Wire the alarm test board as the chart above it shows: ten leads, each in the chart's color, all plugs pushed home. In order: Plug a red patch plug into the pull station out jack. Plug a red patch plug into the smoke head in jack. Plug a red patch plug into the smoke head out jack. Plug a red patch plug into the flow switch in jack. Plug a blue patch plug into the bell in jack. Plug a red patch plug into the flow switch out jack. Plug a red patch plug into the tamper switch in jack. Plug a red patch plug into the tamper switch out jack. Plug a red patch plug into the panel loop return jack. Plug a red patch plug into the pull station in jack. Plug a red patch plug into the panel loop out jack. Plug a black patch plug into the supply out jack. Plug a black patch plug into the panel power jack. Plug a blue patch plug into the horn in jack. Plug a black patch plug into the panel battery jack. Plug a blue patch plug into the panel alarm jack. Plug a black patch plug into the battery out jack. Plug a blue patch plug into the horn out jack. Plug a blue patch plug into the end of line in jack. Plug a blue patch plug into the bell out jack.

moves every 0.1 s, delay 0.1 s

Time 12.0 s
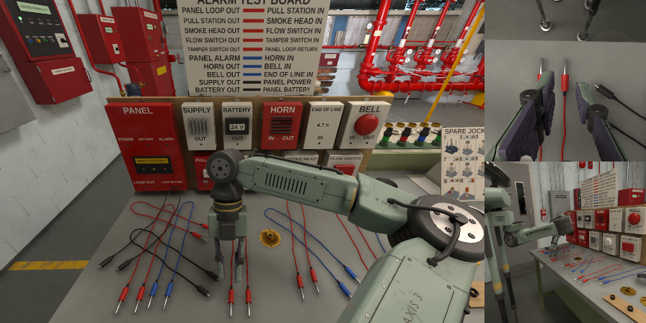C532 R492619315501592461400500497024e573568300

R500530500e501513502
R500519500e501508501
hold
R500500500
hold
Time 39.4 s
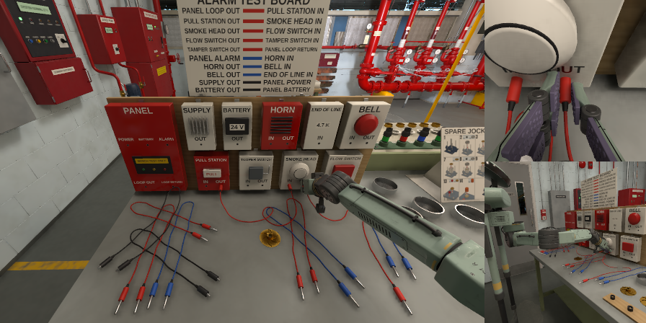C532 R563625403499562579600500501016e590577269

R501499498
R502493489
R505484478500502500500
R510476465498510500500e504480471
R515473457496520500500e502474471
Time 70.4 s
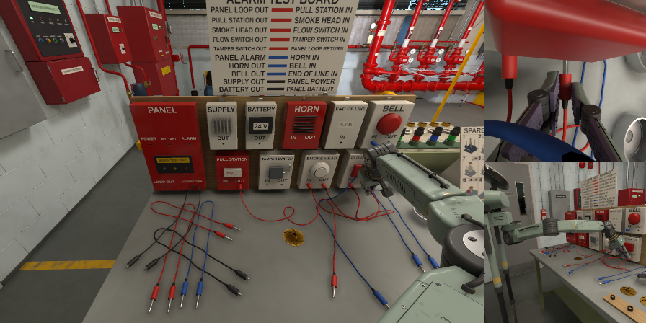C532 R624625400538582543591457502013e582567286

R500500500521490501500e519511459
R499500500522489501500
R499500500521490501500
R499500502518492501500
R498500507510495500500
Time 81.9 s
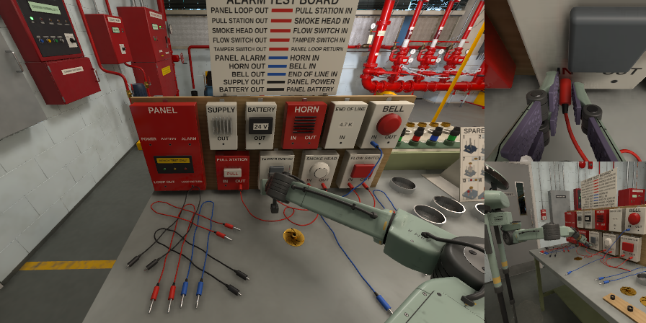C532 R526626403499562579600500502020e583574285

R500499498
R500491490
R497483480500502500500
R490474469497511500500e497478497
R481473464493522500500e486468515
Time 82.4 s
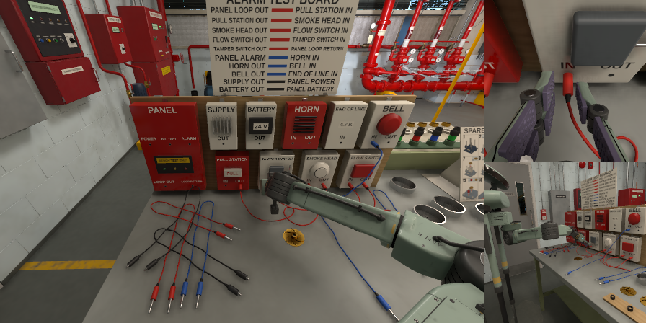C532 R524619395503563578600500496024e584569283

R473477465490533502500e469465539
R469483469488541503500e454470557
R467490473488545505500e444480563
R463494475489547507500e439490561
R463501477490546508500e440495551
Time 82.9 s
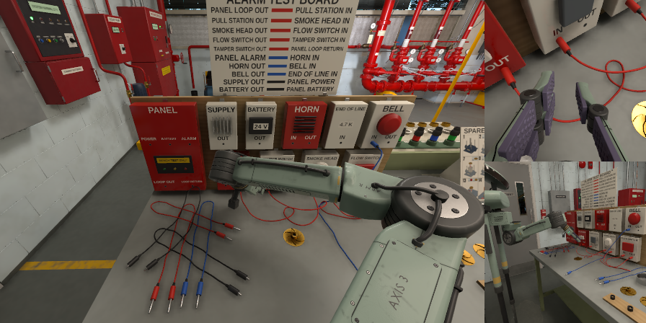C532 R508612380542577548574502433024e562557308

R462506478491546509500e443493540
R465511481493546511500e451491528
R467515484495546512500e461498521
R471522486497543512500e472501514
R474529488499537511500e483507510
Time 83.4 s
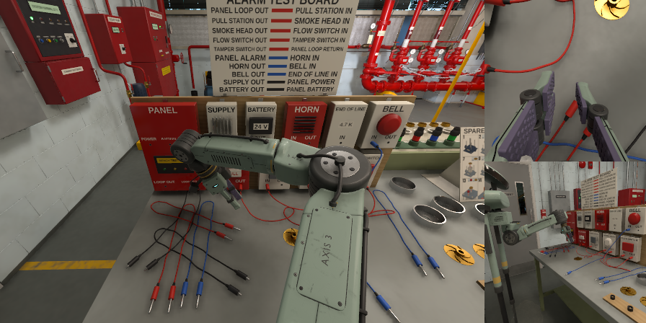C532 R491618371545589501502500400024e539555322

R482530492501524507500e493511507
R490528495500511503500
R496516498500502501500
R498506500
hold
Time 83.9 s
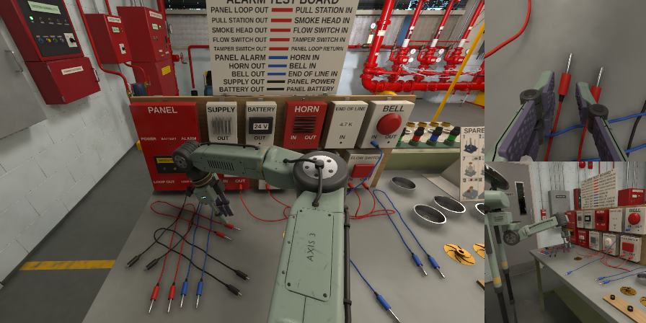C532 R485629368539592492480500402024e537560325

hold
hold
R502508500
R504515501
R503520501500500501500
R501518500
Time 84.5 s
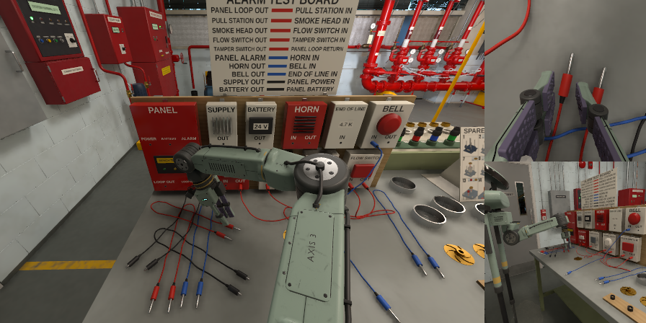C532 R486632369539592492480500402024e537562325

R500513500
R500506500
R499503500
hold
R500503500500500500476
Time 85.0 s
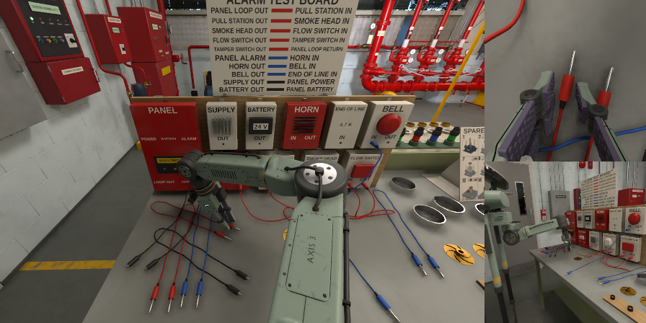C532 R486637369538592493480500402024e538565326

hold
hold
hold
hold
hold
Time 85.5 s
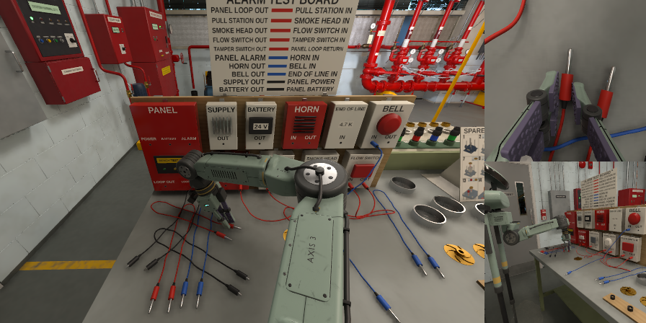C532 R486637369538592493480501402014e538565326

hold
hold
R503490498e501490497
R507476497499499500500
R513460495500491500500
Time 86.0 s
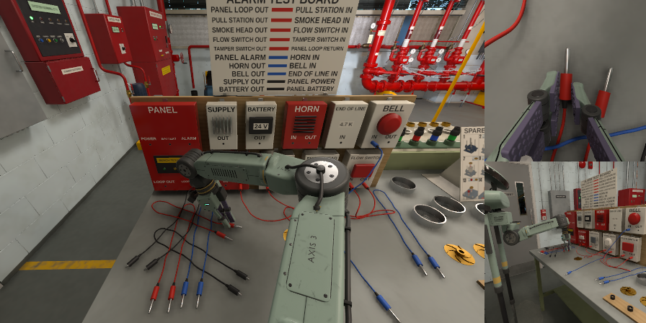C532 R487634368538592493480500402013e538563325

R520453493500480500500
R527458492500468500500e532473472
R531471492499459500500e540480466
R536481494499454500500e548490460
R540489496499454500500e552501455
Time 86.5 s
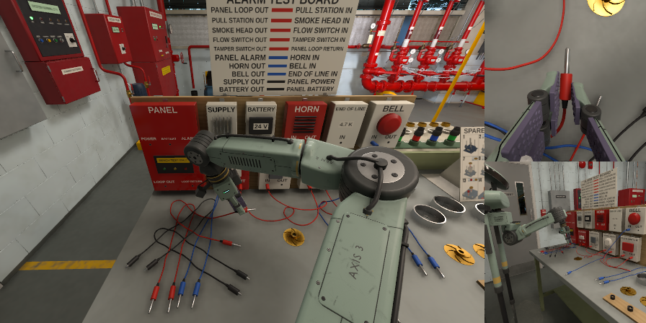C532 R500615365536592513532500405013e552551313

R544496500499455500500e553510450
R546501503499455500500e550518448
R548505509499454500500e546526448
R547509516499455500500e538532454
R544513526500457500500e526536468
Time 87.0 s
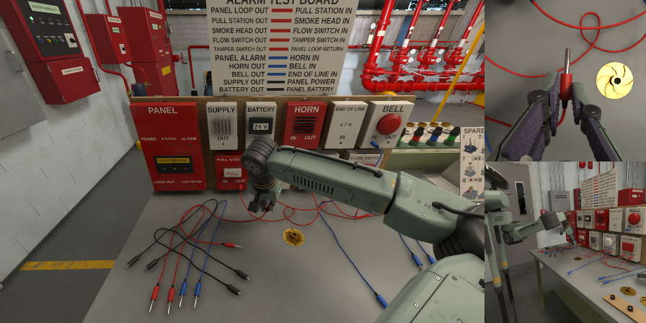C532 R523615367515593534591500459013e578558287

R542517534500460500500e515535484
R534518543500472499500e503527505
R524518548500484499500e493519522
R512515543500493499500e489513527
R505511532e490507521
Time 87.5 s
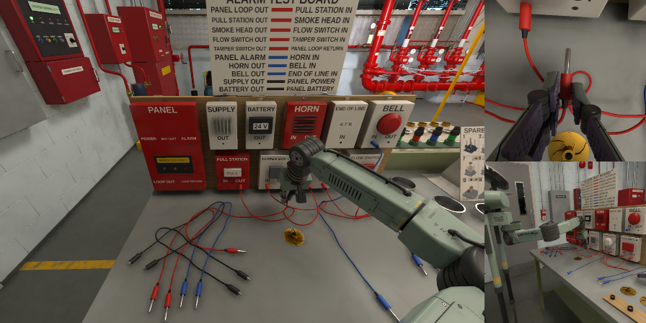C532 R541623386496594535600501508013e584573283

R500504517
hold
hold
hold
hold
hold
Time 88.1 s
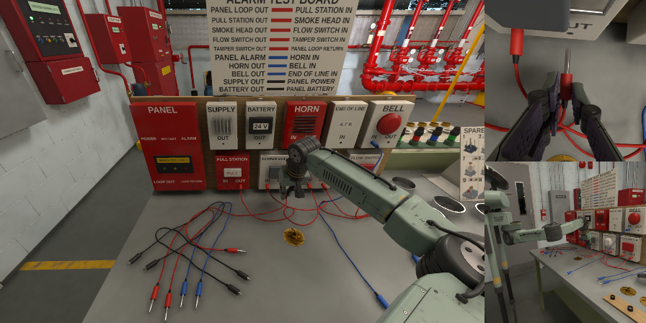C532 R541625392497593536600500509013e581574289

hold
R500500505500501500500
R499501510
R499501511500501500500
R499500510501501500500
R500499508504501500500
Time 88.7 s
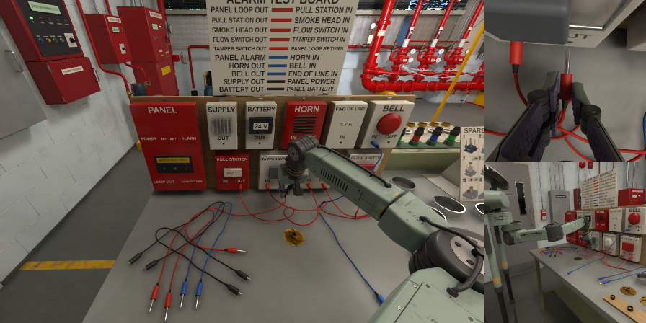C532 R541625396497593536600500507013e579575292

R500500507508501500500
R501501505514502501500
R501501502520503501500
R501500500524503501500e518518467
R500500500524503501500
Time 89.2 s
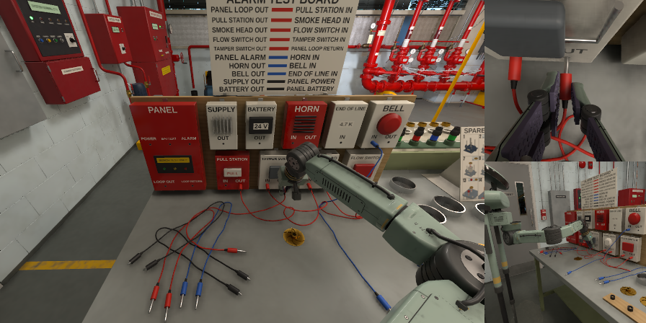C532 R541625398498585553600499504013e583579286

R499501501521501501500
R499501502519500501500
R499501506512499501500e502519491
R499502511
R499502515501500500500
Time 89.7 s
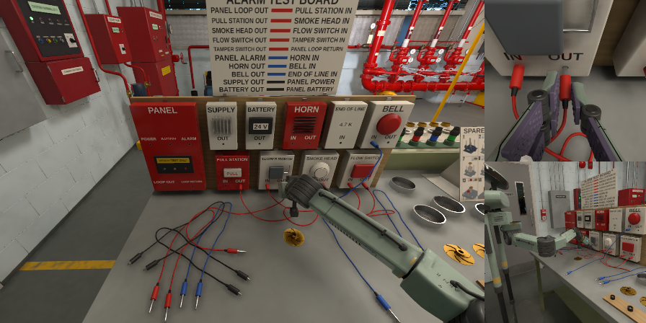C532 R541625399499562579600500501013e588591274

R499502519
R499502516
R499502509
hold
hold
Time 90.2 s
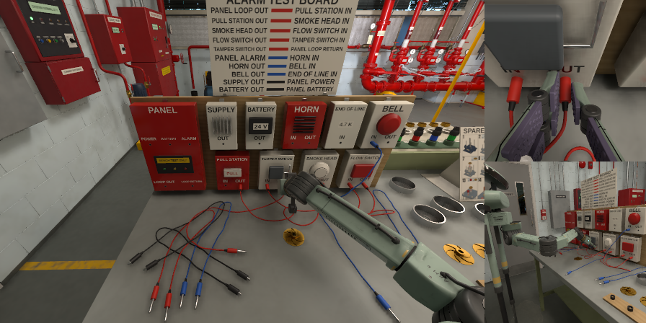C532 R541625403499562579600500501013e587591277

R499501504501499500511
R499501502
R499502500500500500500
R500500497
R500493490
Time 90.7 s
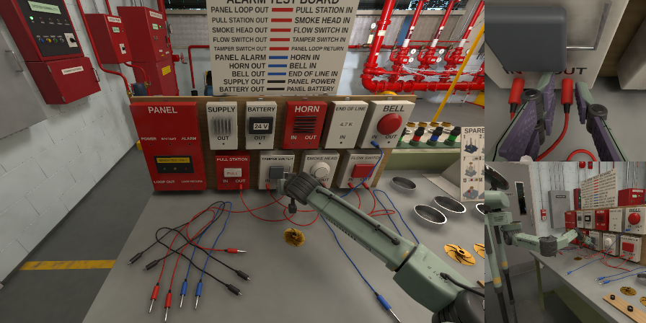C532 R540625403499561579600500501024e587592277

R498485481e506489486
R491478470498505500500e506483487
R483475462496511500500e503479495
R474477457492520501500e494473516
R469482457489528502500e485468536
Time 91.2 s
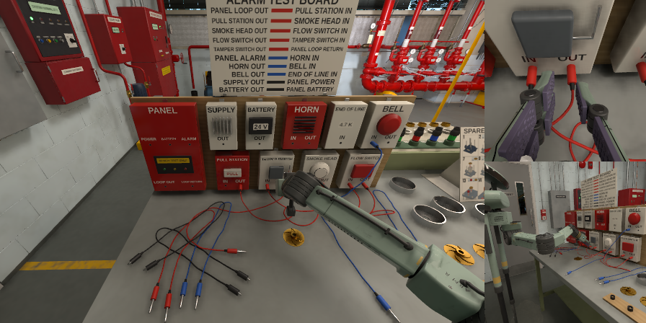C532 R536616389507564577600500491024e589584274

R464487457488533503500e475468552
R461493458488535504500e466471559
R459495459489535505500e461460555
R458499459490534506500e454450547
R459504461490534507500e453449537
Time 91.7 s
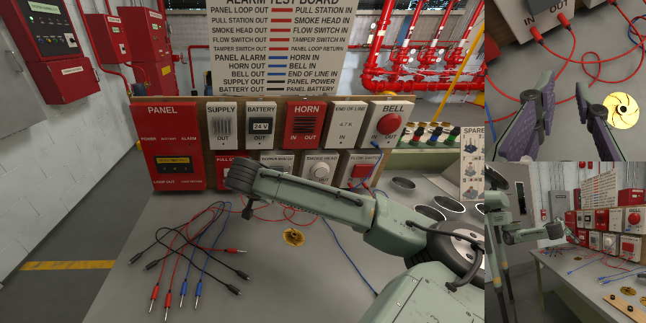C532 R516611367538578550579501438024e572564299

R459508463491536509500e455457530
R460513465492537511500e461479528
R462517468494536512500e472502525
R466524471495533511500e478506520
R471528475496527509500e483500513
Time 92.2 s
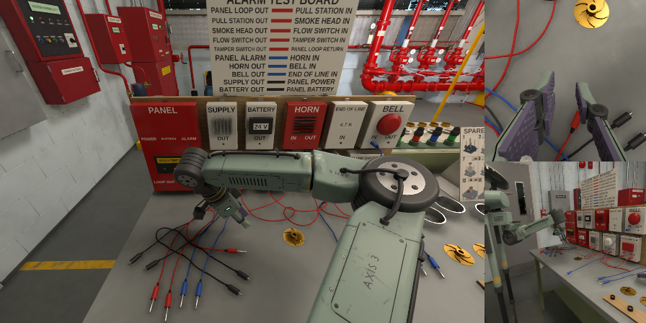C532 R498616351543589516533501406024e557554311

R480528483498517506500e489502509
R490524492e496508506
R496515497
R498505499
hold
